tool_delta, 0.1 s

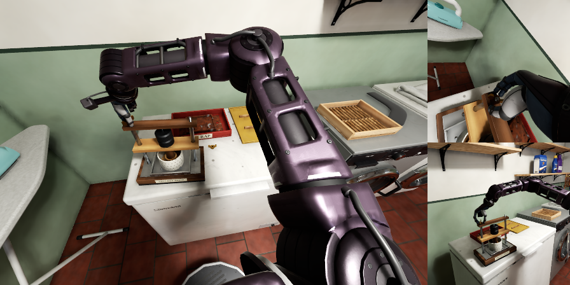R -264 308 384, 0 100 -1, -67 0 74, 26, tips 13 21 104, 20 59 105, 5 60 105, -8 34 55, -18 33 50. Base. Head -30 46. Camera 570, 0 73 69, 100 0 0

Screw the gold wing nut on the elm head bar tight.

R501500500499499514489t500503500i500498500m500497500r500500500l500500500 B500500500
